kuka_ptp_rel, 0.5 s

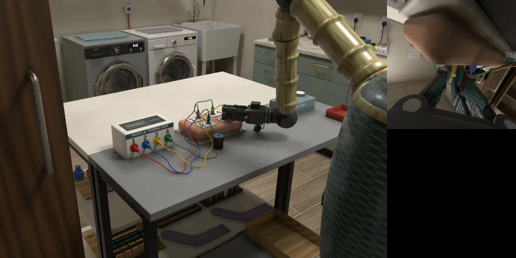R joints 131 20 -32 122 128 -95 12, 694 -482 947, 95 31 0, -31 95 -1, 11. Torso joints 570. Base. Camera 82 774 1478, 48 -78 -40, -85 -52 0

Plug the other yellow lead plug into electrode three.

PTP_REL {A1 0.90, A2 0.14, A3 -0.93, A4 0.84, A5 -0.80, A6 -0.30, A7 -0.02}
GRIP(24.5)
